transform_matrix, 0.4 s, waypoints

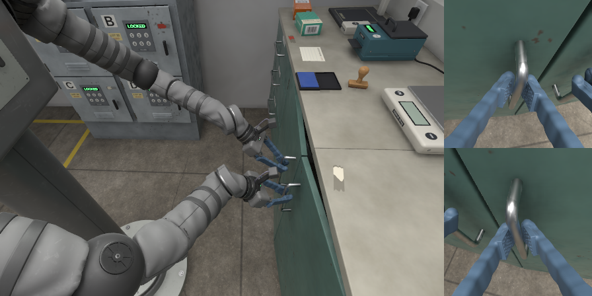R 686 41 683, 76 20 -61, 26 -97 1, 11. L 695 147 696, 71 -25 -66, -34 -94 -1, 11. Camera 512 -341 1342, -3 67 -74, 100 -1 -5
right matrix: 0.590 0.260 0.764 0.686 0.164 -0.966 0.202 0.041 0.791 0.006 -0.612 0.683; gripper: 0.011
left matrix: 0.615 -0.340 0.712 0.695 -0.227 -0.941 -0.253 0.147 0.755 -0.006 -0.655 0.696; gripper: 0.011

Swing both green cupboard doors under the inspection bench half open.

right matrix: 0.574 0.355 0.738 0.579 0.221 -0.935 0.278 0.021 0.789 0.004 -0.615 0.683; gripper: 0.000
left matrix: 0.601 -0.390 0.698 0.593 -0.257 -0.921 -0.293 0.185 0.757 -0.003 -0.653 0.696; gripper: 0.000
